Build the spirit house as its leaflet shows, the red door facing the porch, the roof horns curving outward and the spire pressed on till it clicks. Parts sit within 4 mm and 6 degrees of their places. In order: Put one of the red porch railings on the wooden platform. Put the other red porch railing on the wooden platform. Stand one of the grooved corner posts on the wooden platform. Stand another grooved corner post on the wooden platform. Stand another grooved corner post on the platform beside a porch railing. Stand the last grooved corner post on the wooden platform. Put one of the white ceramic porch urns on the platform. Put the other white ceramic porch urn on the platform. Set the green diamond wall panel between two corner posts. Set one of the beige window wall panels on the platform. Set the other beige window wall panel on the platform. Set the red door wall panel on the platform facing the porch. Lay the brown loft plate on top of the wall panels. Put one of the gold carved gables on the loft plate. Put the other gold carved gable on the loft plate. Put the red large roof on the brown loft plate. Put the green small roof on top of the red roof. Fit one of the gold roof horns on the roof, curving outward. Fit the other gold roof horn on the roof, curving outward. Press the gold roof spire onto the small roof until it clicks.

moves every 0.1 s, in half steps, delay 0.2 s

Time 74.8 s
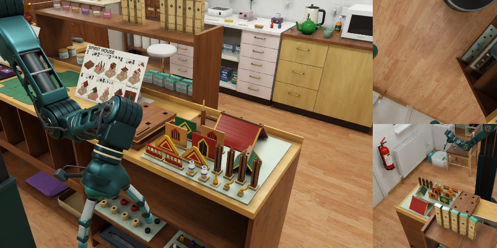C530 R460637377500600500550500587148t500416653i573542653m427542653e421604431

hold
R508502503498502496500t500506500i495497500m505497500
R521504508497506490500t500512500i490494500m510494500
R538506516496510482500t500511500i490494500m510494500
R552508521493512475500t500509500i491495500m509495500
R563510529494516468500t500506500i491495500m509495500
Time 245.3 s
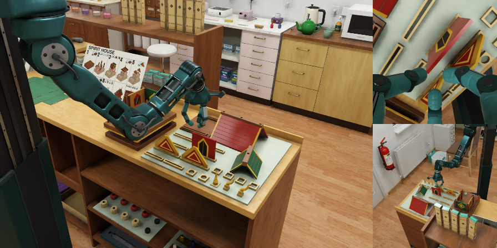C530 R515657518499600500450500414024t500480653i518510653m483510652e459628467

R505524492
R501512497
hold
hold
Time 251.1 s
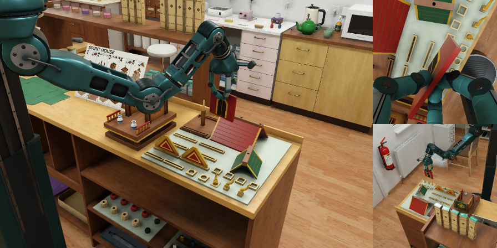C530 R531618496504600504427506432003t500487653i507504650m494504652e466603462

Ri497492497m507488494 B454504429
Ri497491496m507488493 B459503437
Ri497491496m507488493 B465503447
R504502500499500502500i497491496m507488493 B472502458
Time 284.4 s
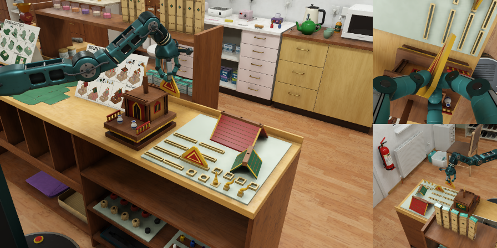C530 R484618548504600504423506436002t500486652i506504651m494504651e415593512

hold
hold
hold
B501500505
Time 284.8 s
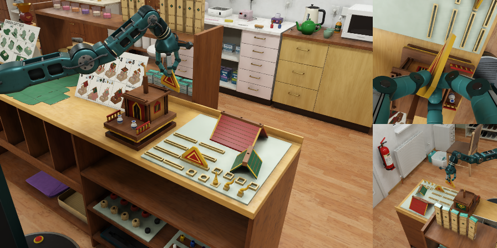C530 R484616549505600504423506437002t500486652i506504651m494504651e414590513

B502500518
R498500501 B504500536
R498502504 B507500552
R499502506 B508500561
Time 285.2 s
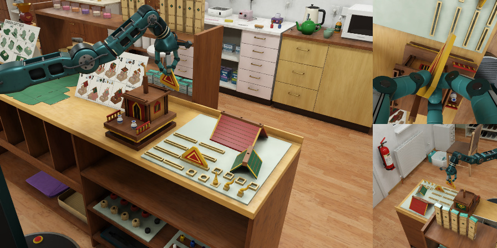C530 R481616557505600505426507433002t500486652i506504651m494504651e413591518

R500500504 B508500562
B507500555
B505500542
R500500496 B503500523
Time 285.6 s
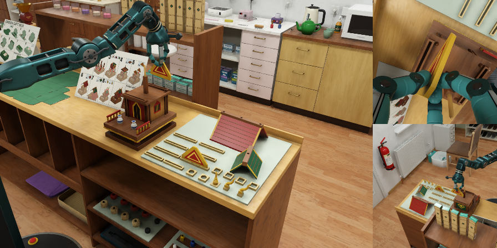C530 R469616586504600505439506421002t500486652i506504651m494504651e409590534

hold
R504500494
hold
hold
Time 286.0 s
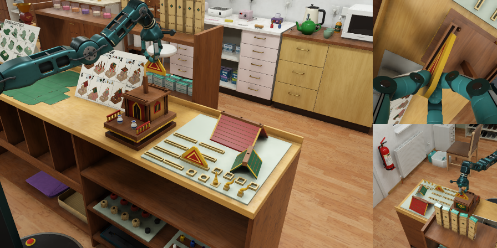C530 R466616591504600505443506418002t500486652i506504651m494504651e408591537

hold
hold
R499518498499500498500
R501538497496500495500
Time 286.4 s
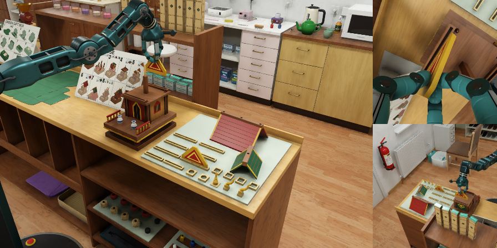C530 R466616591504600505442507419002t500486652i506504651m494504651e408591537

R501552497496500495500
R502552499496500495500
R502542499
R500524500
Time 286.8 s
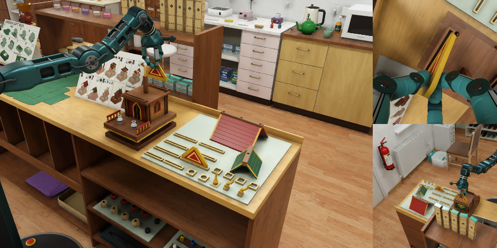C530 R467626590507600503442506418002t500486652i506504651m494504651e408602538

R499510498
R499504498
hold
hold
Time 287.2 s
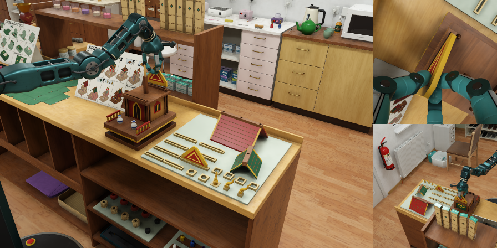C530 R467629590507600502443506418002t500486652i506504651m494504651e408605538

hold
R500500500499500498500
R500504500
R500508500
R500510500
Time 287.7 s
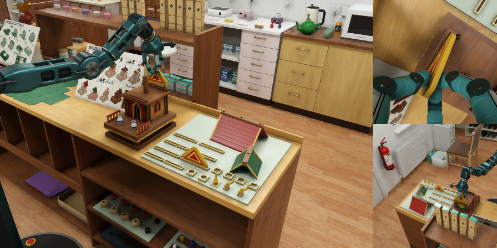C530 R467629590508600502443506418002t500486652i506504651m494504651e407606538

hold
R498504501
hold
R498502501
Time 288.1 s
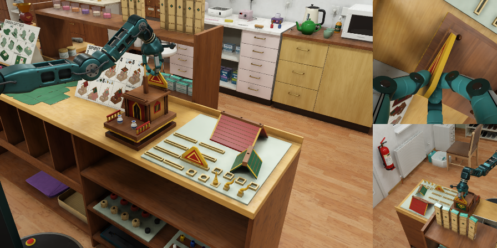C530 R467631590508600502443506418002t500486652i506504651m494504651e407607538

R500502500502502504500
R503506497505502507500
R507508495505500507500
R505508496504500505500
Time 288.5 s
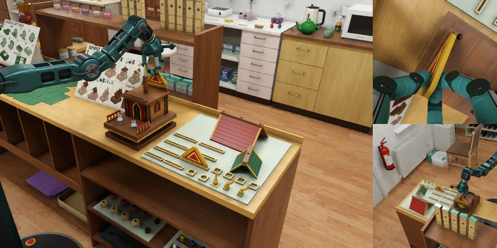C530 R466632591506600503442506419002t500486652i506504651m494504651e408607538

R504506498503500503500
R500506500
hold
hold
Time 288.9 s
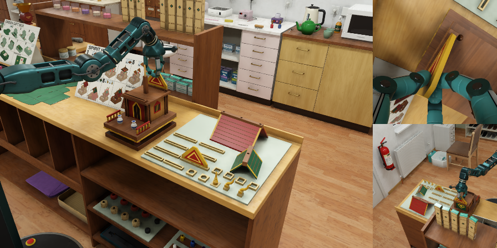C530 R467633590503600506442506419002t500486652i506504651m494504651e409607536

hold
Rt500511495i490494494m511494493
Rt500504497i498499498m502499497
Rt500496499i508505501m492504500
Rt500494500i511506502m489506502
Rt500494500i512507502m488507502
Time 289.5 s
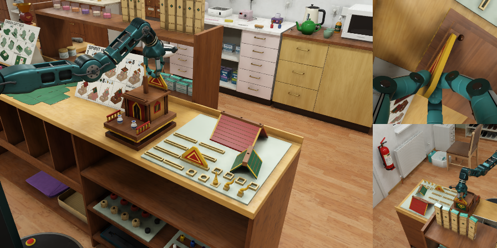C530 R467634590503600506442506419004t500485652i507504650m493504651e409607536

Rt500497501i507504502m493504502
Ri502501500m498501500
hold
R500496500
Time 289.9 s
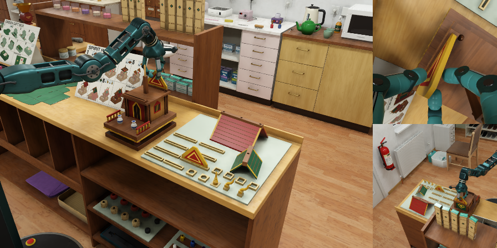C530 R467634590503600506442506419025t500479653i518511653m482511653e409607536

R500488500
R499476498
R499462498
R500448500
